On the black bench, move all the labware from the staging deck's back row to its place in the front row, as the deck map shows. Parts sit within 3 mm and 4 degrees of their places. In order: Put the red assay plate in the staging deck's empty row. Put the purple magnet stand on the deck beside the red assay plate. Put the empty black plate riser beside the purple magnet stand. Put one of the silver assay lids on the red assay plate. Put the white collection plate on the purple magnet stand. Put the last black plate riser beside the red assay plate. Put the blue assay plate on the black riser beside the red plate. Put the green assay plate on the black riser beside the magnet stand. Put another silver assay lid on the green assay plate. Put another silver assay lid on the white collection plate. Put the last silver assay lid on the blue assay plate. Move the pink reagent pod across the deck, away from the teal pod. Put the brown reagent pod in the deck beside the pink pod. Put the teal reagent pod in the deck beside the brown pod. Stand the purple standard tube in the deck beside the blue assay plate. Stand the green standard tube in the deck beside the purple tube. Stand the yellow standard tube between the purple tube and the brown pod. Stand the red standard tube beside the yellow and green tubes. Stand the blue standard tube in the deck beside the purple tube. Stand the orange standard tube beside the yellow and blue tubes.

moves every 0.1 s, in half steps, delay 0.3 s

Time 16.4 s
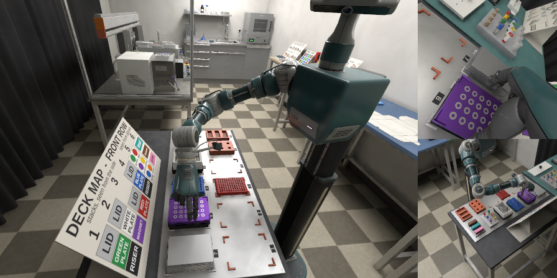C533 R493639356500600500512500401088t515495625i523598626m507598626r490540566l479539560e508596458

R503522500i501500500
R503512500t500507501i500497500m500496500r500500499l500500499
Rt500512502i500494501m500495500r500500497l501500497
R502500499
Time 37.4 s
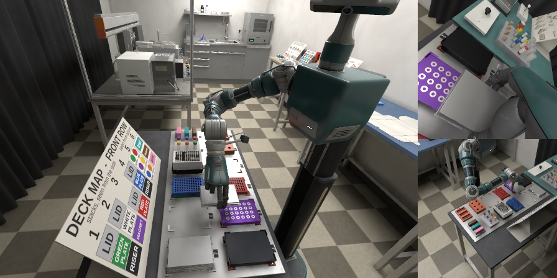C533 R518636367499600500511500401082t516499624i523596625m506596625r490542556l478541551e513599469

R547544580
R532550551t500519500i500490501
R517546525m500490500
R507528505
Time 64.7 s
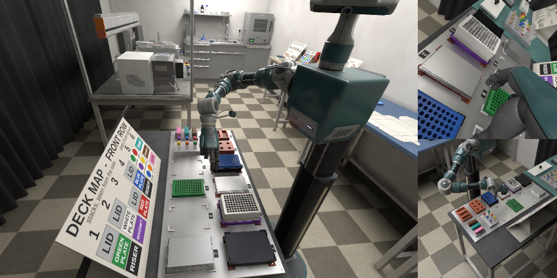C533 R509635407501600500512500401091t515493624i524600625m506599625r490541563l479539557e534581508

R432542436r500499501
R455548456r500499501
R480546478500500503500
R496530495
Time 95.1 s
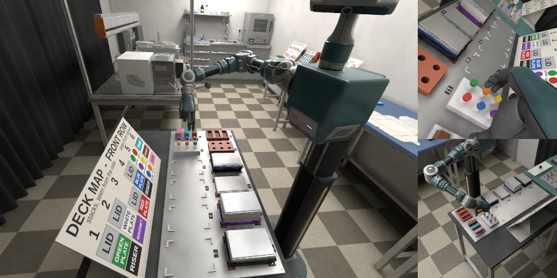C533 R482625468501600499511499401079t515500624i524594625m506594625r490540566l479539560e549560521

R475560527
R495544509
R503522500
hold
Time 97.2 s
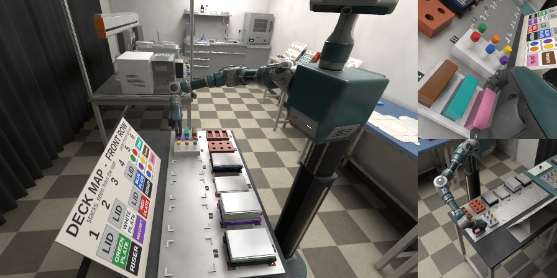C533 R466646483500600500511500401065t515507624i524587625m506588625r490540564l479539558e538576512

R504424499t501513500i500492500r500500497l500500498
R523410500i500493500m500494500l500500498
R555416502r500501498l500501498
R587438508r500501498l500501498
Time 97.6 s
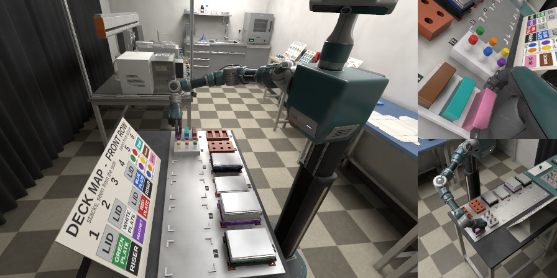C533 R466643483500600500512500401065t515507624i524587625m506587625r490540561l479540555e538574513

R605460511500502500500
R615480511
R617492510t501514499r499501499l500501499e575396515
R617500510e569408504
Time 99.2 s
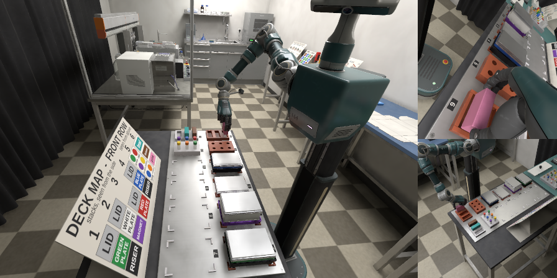C533 R532640491500600500511500401066t515506624i524587625m506587625r490543556l478542551e576529523

Rt500513500
hold
R499498498t500511500m500495499
hold
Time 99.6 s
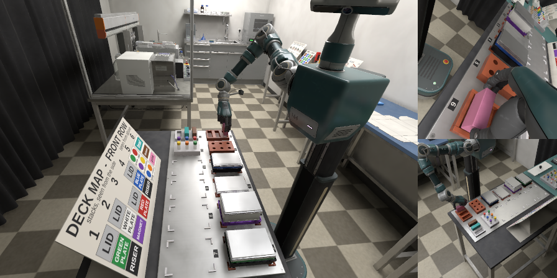C533 R532640490500600501511501401065t515507624i524587625m506587625r490543556l478542551e576529523

Rt501513499m500494499
Rt501514499
hold
Rt501513500
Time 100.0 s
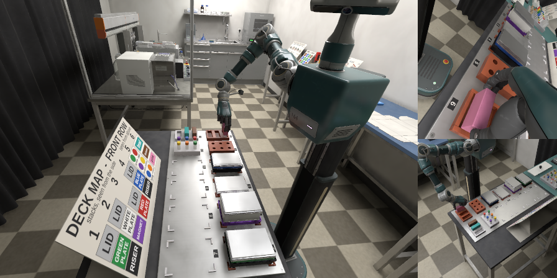C533 R531640491500600501511501401066t515506624i524587625m507587625r490543556l478542551e576529523

R502504496498500501500
R502508493t500512500m500495500
R502510496498500501500
R500510497
R502510499t501514499m499494499
R502510499
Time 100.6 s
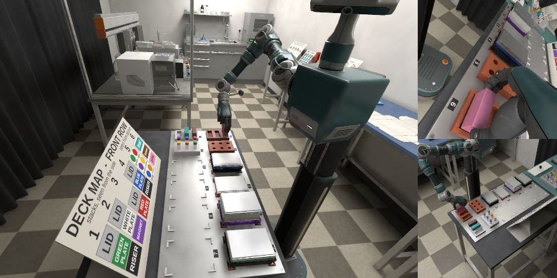C533 R532641490500600500511500401065t515507624i524587625m507587625r490543556l478542551e576530524

R502510499
R500510497t501513500
R500510497
R500510497t501512500m500495500
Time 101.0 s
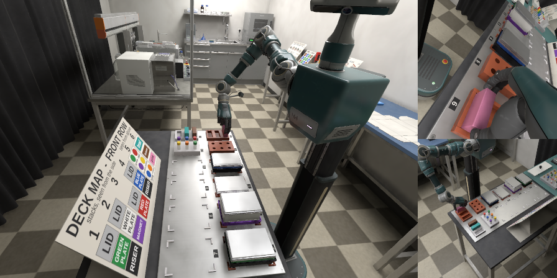C533 R532643490499600499511500401065t515507624i524587625m506587625r490543556l478542551e575531524

R500508497
Rt501513499
Rm500494499
hold
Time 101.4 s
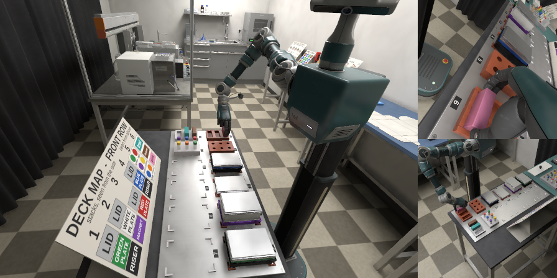C533 R532646490499600499511500401065t515507624i523587625m506587625r490543556l478542551e574533524

Rt500513500
Rt500507500i500496500m500497500
R502500499t500501500i500501500m500500501
R502498499t500499500m500501500
Rt500499500i500502500m500502500
R500486497t500498500i500502500m500502500
R500466497t500497500i500503500m500503500
R499442498t500494500i500505500m500505500r500498504l500499503e521466491
R493422498t500496500e529456488
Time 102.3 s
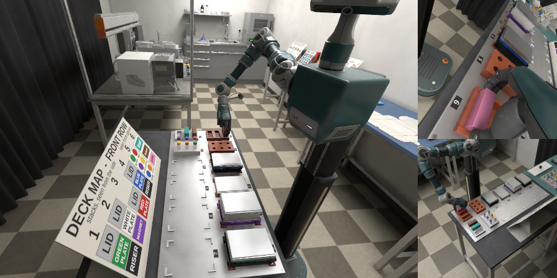C533 R532646490499600499511499401069t515505624i524589625m506589625r490543556l478542551e574533524

R471428495i500502500m500502500r500498507l501498506e514474492
R434454491l500499503e481510502
R405482489r500500504e450542511
R395496489r500500502l500500502
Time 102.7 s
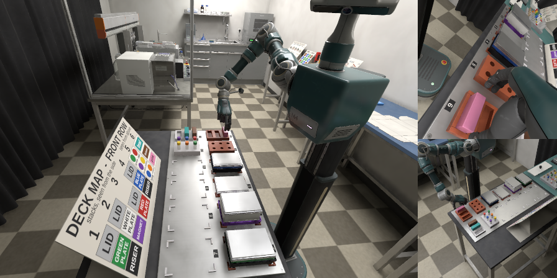C533 R531635490499600500511500401079t515500624i524594625m506594625r490541559l478541553e578527523

R395504486r500500502
R398508486r500500502
R403516487502502499500l501500502
R409526488
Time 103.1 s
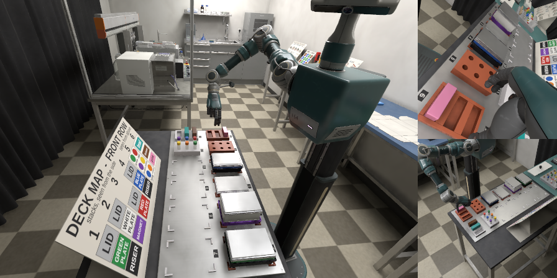C533 R514629488500600500512500401079t515500624i524594625m506594625r490541564l478540556e571532524

R430536489500500500500
R459540494
R486532498
hold
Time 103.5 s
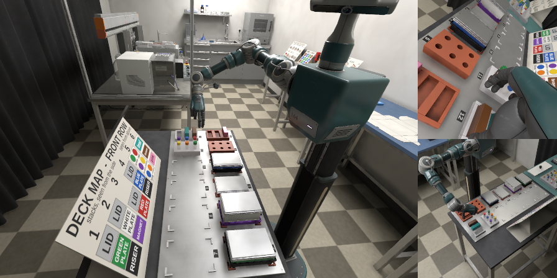C533 R494633486501600500511500401079t515500624i524594625m506594625r490541566l479540559e558548524

hold
hold
R502500499
R502504499
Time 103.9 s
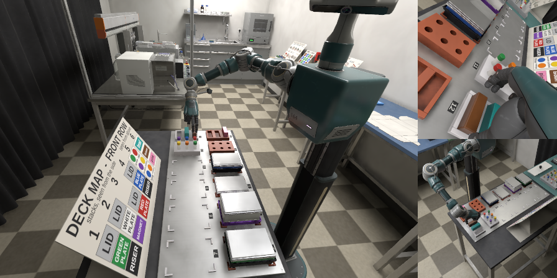C533 R488639485501600499511499401079t515500624i524594625m506594625r490541566l479540559e553556523

R502514499
R504522499
R504526499
R503522498501500502500t500507500i500494500m500495500
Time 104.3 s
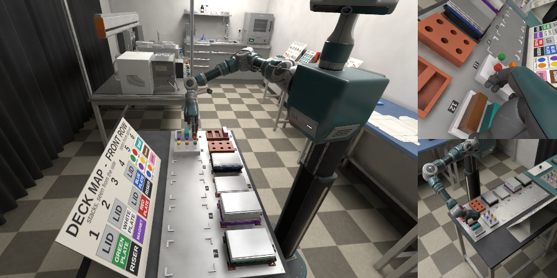C533 R488640485501600500511500401079t515500624i524594625m506594625r490541566l479540559e553556523

R502518499
R502510499t500507500i500494500m500495500
R502506499t500504500i500495500m500495500
Rt500505501i500497501m500498500
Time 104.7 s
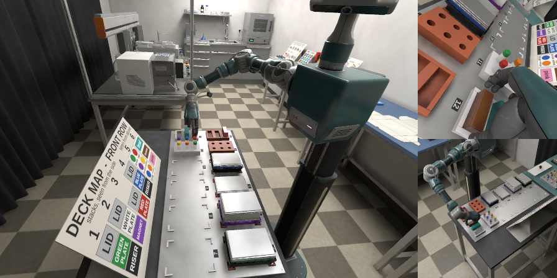C533 R488645486500600500511500401076t515501624i524592625m506593625r490541566l479540559e552558522

Rt500512500i500495500m500496499r500500498l500500498
Rt501519499i499492500m500493499r500500497
Ri499491500r500500497l501500497
R503494498t501518499i499489500m500491499r500500497
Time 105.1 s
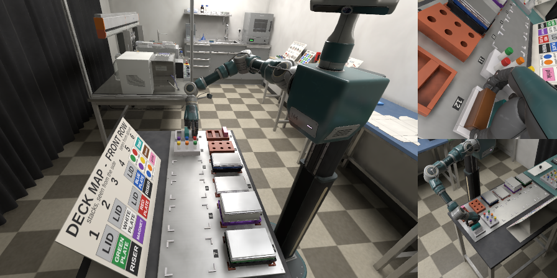C533 R488646486500600500511500401067t515506624i524588626m506588625r490541566l479540559e551559522

R503480498t501517499i499490500r500500497l501500498
R503456498t501516499m500492499r500500497l500500498
R503428498i500491500m500493499r500500497l500500498
R526424500t501515499l500500498
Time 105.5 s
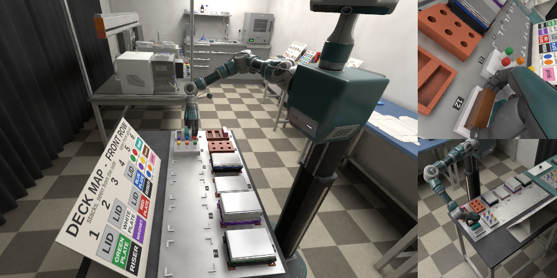C533 R488646486500600500511500401065t515508624i524588625m506588625r490540562l479540556e551559522

R565442505i500492500r500501497l500501498
R599472509t500514499i499492500l500501498
R611492509m500494500
R609512509r499501499l500501499
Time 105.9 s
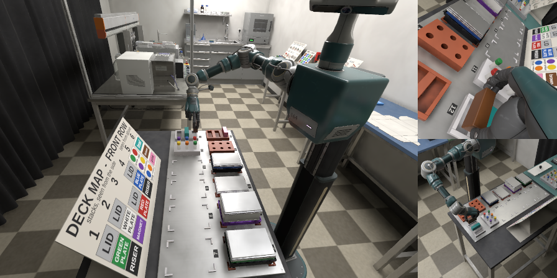C533 R491633486500600500511500401065t515507624i524587625m506588625r490540559l479540553e555552523

R600530508
R576540506
R545542503t501514499r500501499
R518532501
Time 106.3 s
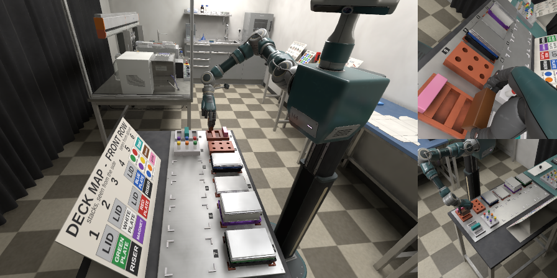C533 R513633488500600500511500401065t515507624i524588625m506588625r490542557l478541552e567535524

R504516499
R502504499t501513500
hold
Ri500493500
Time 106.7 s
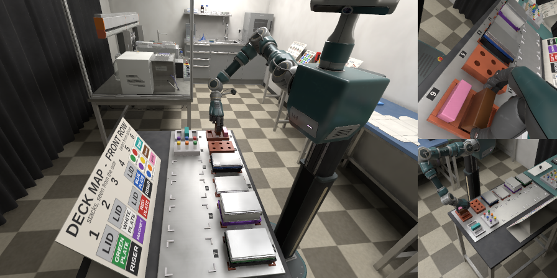C533 R521640489500600500511500401065t515507624i524587625m506588626r490542556l478542551e570533524

R502500496t502514499
R502504496t502516499i499492500m500493499
R502506496i499491500
R502508499
R502510499t500515499i499492500
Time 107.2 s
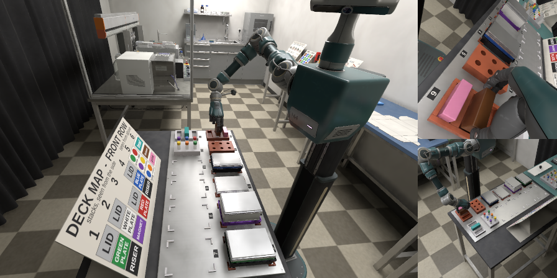C533 R521641489500600500511500401065t515507624i524587625m506588626r490542556l478542551e569533524

R502512499
R502512499
R502510499
R502510499
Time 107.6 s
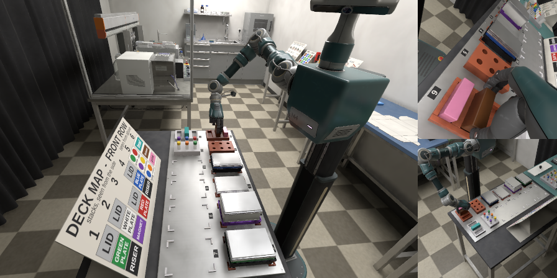C533 R521643489500600500511500401065t515507624i524587625m506588625r490542556l478542551e569535524

R503510498
R500508497
R500504497
hold
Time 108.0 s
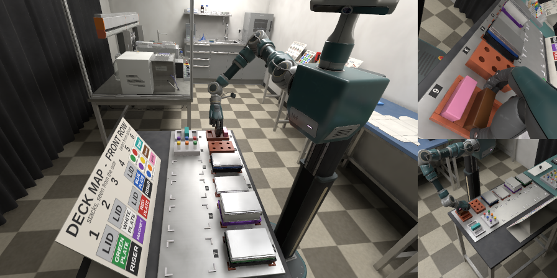C533 R521645489500600500511500401065t515507624i523587625m506588625r490542556l478542551e568536524

hold
Rt500507500i500496500m500497500
R502500499t501500500i500500501m500500501
R502498499t500499500i500501500m500501500
R502494499t500499500i500501500m500501500
R502476499t500498500i500502499m500502499
R500456497t500498500i500503500m500503500
R496430498t500494500i500505500m500505500r500500503l500499501
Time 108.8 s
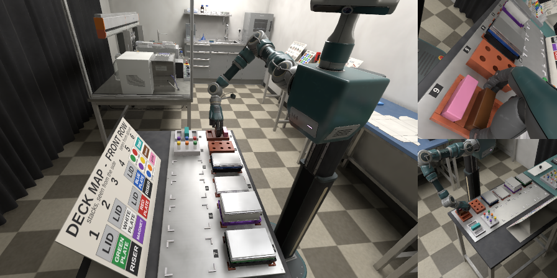C533 R521646489500600500511500401068t515506624i524589626m506589626r490542556l478542551e567537524

R485420497t500495500i500503500m500503500r500499504l500498505
R452438494499500498500t500497500r500497504l500499504
R420468489r500499505
R399492488r500499505l501500502
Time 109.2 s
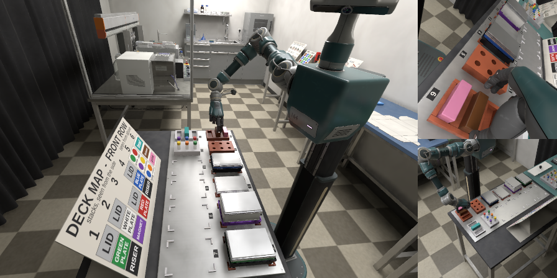C533 R521638489500600500511500401075t515503624i524593625m506592626r490542557l478541552e571532524

R395500486r500500504
R396506485l500500502
R400510487r500500501l500500502
R407520489503500500500r500500501
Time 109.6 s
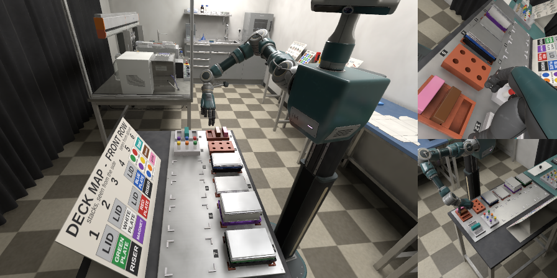C533 R506629488501600499511499401079t515500624i524594625m506594625r490540563l478540556e566537524

R417532489
R444538490
R473538495l501499501
R494522499
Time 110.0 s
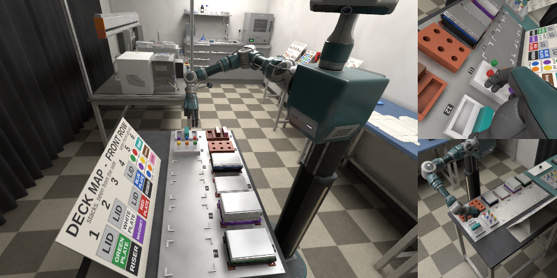C533 R485632485501600500511500401079t515500624i524594625m506594625r490540566l478540558e553555523

hold
hold
hold
hold
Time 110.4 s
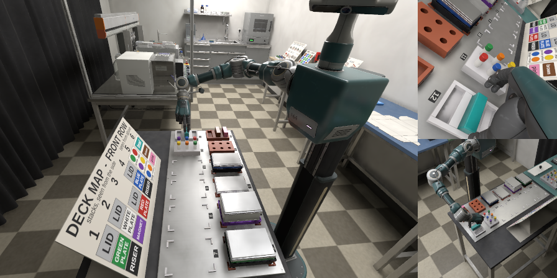C533 R477639484501600500511500401079t515500624i524594625m506594625r490540566l479539559e546565519

hold
hold
R504498499
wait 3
R503508498
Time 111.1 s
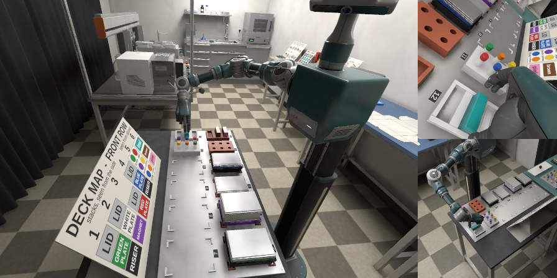C533 R477639485501600501511500401079t515500624i524594625m506594625r490540566l479539560e546565519

R503518498498500501500
R503526498
R502526499t500503500i500497500m500497500
R503520498t500505500i500494500m500495500
R503514498t500505500m500495500
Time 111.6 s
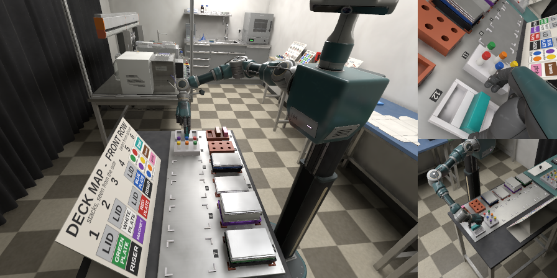C533 R477642484501600500511500401079t515500624i524594625m506594625r490540566l479539560e546565519

R503508498t500505500i500494500m500495500
R503504500t500505500m500496500
Rt500506500r500500499l500500499
Rt500513500i499494500m500495499r500500497l500500498
